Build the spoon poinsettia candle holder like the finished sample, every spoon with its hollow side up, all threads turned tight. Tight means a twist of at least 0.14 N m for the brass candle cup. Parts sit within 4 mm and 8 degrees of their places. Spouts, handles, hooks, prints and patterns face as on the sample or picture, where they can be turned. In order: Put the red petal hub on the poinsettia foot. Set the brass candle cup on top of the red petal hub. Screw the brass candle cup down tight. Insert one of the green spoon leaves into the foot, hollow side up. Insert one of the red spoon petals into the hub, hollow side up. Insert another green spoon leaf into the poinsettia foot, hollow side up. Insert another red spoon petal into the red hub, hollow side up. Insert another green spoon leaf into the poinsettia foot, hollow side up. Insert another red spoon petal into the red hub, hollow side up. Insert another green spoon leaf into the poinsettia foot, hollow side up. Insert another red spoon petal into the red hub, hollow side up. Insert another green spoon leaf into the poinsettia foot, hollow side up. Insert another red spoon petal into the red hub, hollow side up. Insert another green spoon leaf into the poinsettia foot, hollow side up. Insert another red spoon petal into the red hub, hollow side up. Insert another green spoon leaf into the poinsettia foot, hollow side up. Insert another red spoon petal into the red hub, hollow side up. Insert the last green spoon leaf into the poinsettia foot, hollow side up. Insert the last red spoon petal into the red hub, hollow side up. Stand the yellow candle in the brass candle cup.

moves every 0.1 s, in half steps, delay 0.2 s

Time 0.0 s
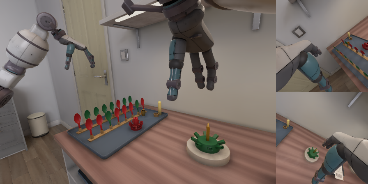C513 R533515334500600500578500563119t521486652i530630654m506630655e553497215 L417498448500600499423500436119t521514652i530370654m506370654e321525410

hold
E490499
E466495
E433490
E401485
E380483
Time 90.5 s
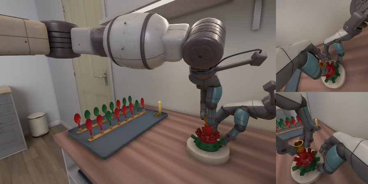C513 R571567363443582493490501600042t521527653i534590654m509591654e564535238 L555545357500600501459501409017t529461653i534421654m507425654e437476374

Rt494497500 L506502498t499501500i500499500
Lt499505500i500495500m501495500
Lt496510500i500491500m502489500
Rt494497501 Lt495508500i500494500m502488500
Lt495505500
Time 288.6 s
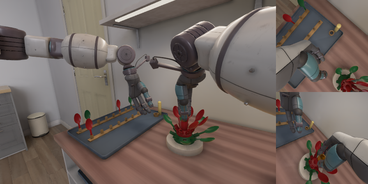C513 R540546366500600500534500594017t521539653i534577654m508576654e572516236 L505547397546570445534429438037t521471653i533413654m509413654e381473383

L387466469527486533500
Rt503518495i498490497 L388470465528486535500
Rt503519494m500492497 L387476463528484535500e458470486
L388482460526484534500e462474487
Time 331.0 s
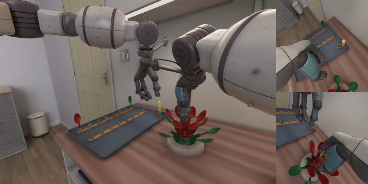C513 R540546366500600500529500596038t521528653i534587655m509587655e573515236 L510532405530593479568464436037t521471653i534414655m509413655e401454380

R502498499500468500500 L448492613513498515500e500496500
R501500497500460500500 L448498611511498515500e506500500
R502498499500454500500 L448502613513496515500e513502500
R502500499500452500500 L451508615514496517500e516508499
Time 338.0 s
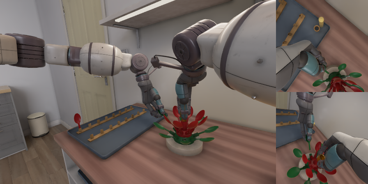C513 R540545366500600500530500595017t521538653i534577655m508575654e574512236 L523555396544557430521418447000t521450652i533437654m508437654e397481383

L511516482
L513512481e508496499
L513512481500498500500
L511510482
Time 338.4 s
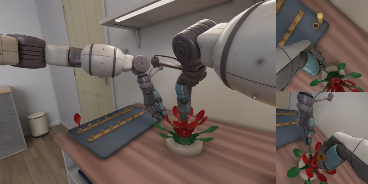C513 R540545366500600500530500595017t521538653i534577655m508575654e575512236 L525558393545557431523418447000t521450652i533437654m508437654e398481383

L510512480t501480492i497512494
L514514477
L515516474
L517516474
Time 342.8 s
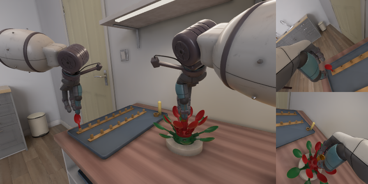C513 R540545366501600500530500595017t522538653i534577655m509575654e575512236 L424545398497600499577502436037t521471653i534414654m509413655e336468370

L498522513498500501500t500495500i500503500m500505500
L499528515i500503500m500505500
L500528513497500499500t500496500i500504500m500505500
L501528510t500497500m500505500
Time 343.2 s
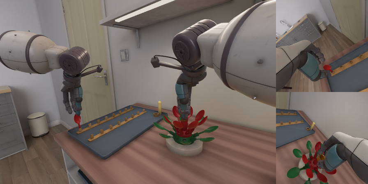C513 R540545366500600500530500595017t522538653i534577655m509575654e575512236 L423548400497600498577501436030t521467653i534416654m509417655e336468370

L501530508t500497500i500504500m500505500
L499530504t500497500i500504500m500505500e505500503
L499524503t500496500m500505500
L501514502499500498500t500496500i500504500m500505500
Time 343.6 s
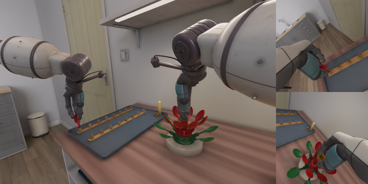C513 R540545366500600500530500595017t522538653i534577655m509575654e575512236 L423555402497600498577501436020t522463653i534421654m509424655e338470371

Lt500496500i500504500m500505500
Lt500496500i500504500m500505500
Lt500496500i500504500m500505500
Lt500496500i500504500m500505499
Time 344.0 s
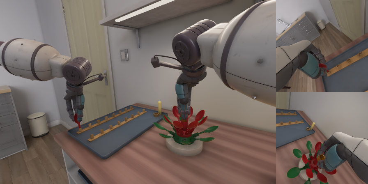C513 R540545366500600500530500595017t522538653i534577655m509575654e575512236 L423557402498600497577500436010t522458653i534426654m509430655e338470371

Lt500496500i500504500
Lt500496500i500504500m500502500
Lt499496500i500504500
Lt499496500i500504500
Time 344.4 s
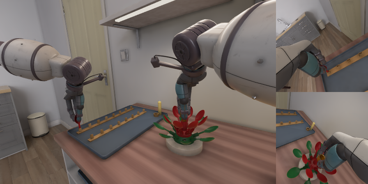C513 R540545366500600500530500595017t522538653i534577655m509575654e575512236 L423557402498600497577500436001t522454653i534430654m509435654e338470371

Lt500499500i499500500
Lt501492497i499503499m500505498
Lt502486494i498505497m499508495
Lt502483493i498507497m499509495
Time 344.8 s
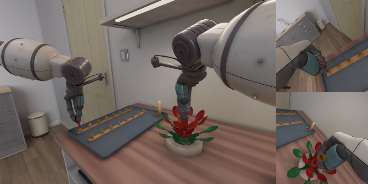C513 R540545366500600500530500595017t522538653i534577655m509575654e575512236 L423557402498600497577500436000t522451653i533433654m509435655e338470371

Lm499509496
L500490500t501485495i499506498
L500474500m499508496
L502460499
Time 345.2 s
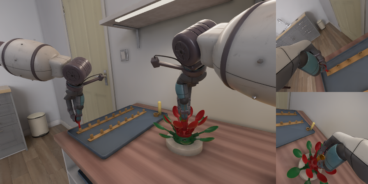C513 R540545366500600500530500595017t522538653i534577655m509575654e575512236 L423557402498600497577500436000t522449652i533434654m509436654e338470371

L506452500497500499500
L522446497496500495500t501483493i499508497m499509495
L546446494495500491500t502480492i498509496m499510495e523472507
L576448488493500490500t501485494i498506497m499507496
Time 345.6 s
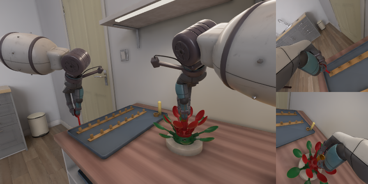C513 R540545366500600500530500595017t522538653i534577655m509575654e575512236 L424548402499600497577498436000t522449652i533434654m509437654e336469370

L600452485492500488500
L614460482491500486500t501486495
L620470480491500484500t501485494i499508497m499508496e584472526
L622476480490500482500t501482493i499509497m499509495e583472522
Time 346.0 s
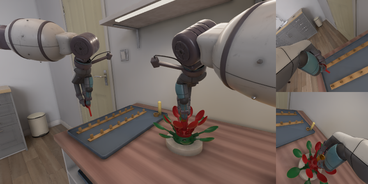C513 R540545366500600500530500595017t522538653i534577655m509575654e575512236 L442537399508599492577489437000t522449652i533434653m509437654e345463374

L622482480490500482500t501480492i498510497m499510495e586478519
L621488478491500484500t502478491i498510496m498511494e587484516
L621490478491500484500e588492514
Rt502513497i498490497 L623494477492500482500e585496510
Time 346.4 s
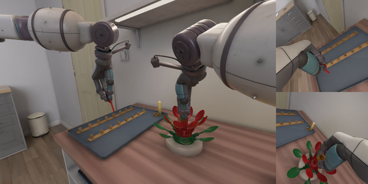C513 R540545366500600500530500595017t522538653i534577655m509575654e574512236 L469532394519597485575475438000t522449652i533434654m510437654e364457379

L621502478492498482500e587502508
L620508476493498483500e588506505
L619516477491500484500e583510503
L606524477493500483500
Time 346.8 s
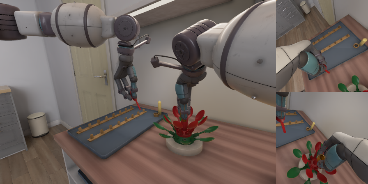C513 R540545366501600500530500595017t522538653i534577655m509575654e575512236 L496531388531593479571463441000t522448652i534435654m508437653e384456381

Rt502512497i498491497 L586532479493500485500
Rm500498500 L560538483494500489500
Rt501511497i499492497 L534536489498500492500
L515526493
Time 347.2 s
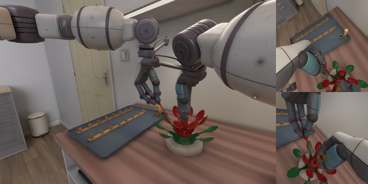C513 R540545366500600500530500595017t522538653i534577655m509575654e574512236 L518537382540588473567452443000t522448652i534435654m508437653e403461382

L504512499t500482493i498508497m500509496
Rt502513496m500497499 Lt500487495i498506498m500507497
Rt502514496i498491497
L500502500i498507497
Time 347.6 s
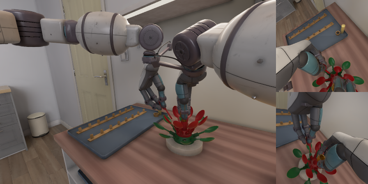C513 R540545366500600500530500595017t522538653i534577654m509575654e574512236 L521540382541587473566451443000t522448652i534434654m508437654e404463382

Rt502516496i498490497m500496499
Rt502518495i498489496m500495498
L501502502
Rt502517495i498489497
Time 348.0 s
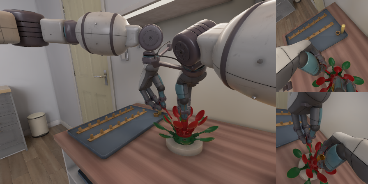C513 R540545366500600500530500595017t522538653i534576654m509575654e574512236 L521541382542587473566451443000t522449652i533434654m508437654e404463382

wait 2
L503508495502504499500
L508514491504508501500
L510516491504508501500
Rt502516496i498490497m500496500 L510516493504508501500e512498498
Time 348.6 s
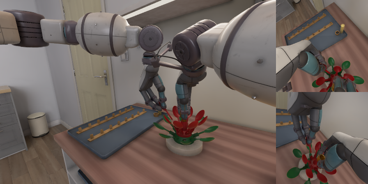C513 R540545366500600500530500595017t522538653i534576654m509575654e574512236 L521542381541587473564452441000t522449652i533434654m508437654e405463382

L508518493502506499500e514496498
L510516493t499487495e510502499
Rt502514496i498491497m500497499 L508512493
Rt502512497i498492497m500498499 L507508496
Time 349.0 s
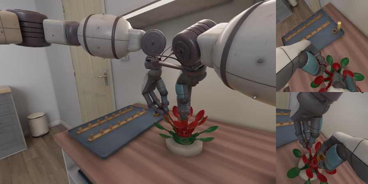C513 R540545366500600500530500595017t522538653i534576655m509575654e574512236 L523545379539588473562453437000t522449652i533434654m508437654e407463381

Rt501511497 L506508494t499484494i498508497m500509495
R498510501t501510498i498493498 L505510490t500482493i498509497m500510495
Rt502512497i498492498 L509510489t500479492i498510496m499511494
Rt503514496m500497499 L514510491i498511495
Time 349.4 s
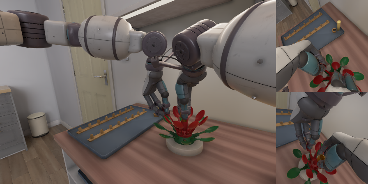C513 R540545366501600500530500595018t521538653i534576654m509575654e575512236 L524546378540588473562453437000t522449652i533434654m509437654e408464381

L513516494
L511520494
L508522493
L508522491t502479491i498510496
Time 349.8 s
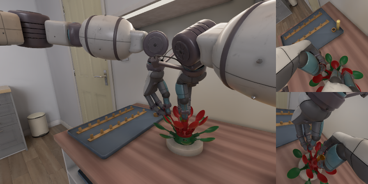C513 R540545366501600500530500595017t521538653i533576654m509575654e575512236 L525546378540588474562453437000t522448652i533434654m509437654e409464381

L509522489
Rt503515496i499492497 L512522486
R495510504 L517522486
L517522488
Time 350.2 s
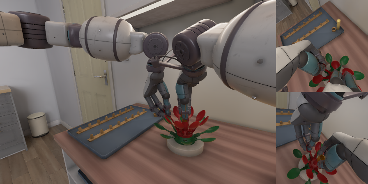C513 R540545366501600500530500595017t521537653i533576654m509575654e575512236 L524547377540588474562453437000t522447652i533433654m509437654e409465381

Rt504516495i499492497m500496499 L517524488
Rt504517495 L513528489
Rt505518495i499491497
Rt505520494m500495498
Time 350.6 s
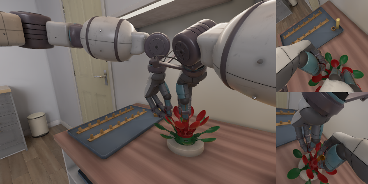C513 R541545366501600500531500595017t520537653i534575654m509575654e575512236 L526548376540588474562453437000t523446651i533432654m509436654e410465381

Rt505521494i498490497
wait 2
L508514499500502500500
L506508504502504499500
L502502508502506499500
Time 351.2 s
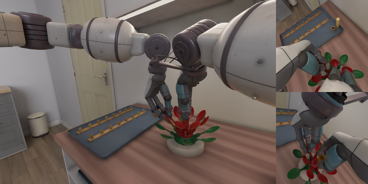C513 R541545366501600500531500595017t520538653i533575654m508575653e575512236 L526549376540588474562453437000t523446651i534432654m509436654e411465381

L499500511502506499500
L502504506
Rt504519495m500495499 L506508498
L508514493
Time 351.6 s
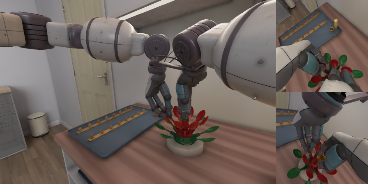C513 R540545366501600500530500595017t521538653i534576654m508575653e575512236 L526548378539588474559454434000t523447652i534432654m509436654e410465381

L510518493
Rt504518495i498490497m500496499 L511522490e512504498
Rt504517496i498491497 L513526489e514502498
Rt504516496m500497499 Le512506498
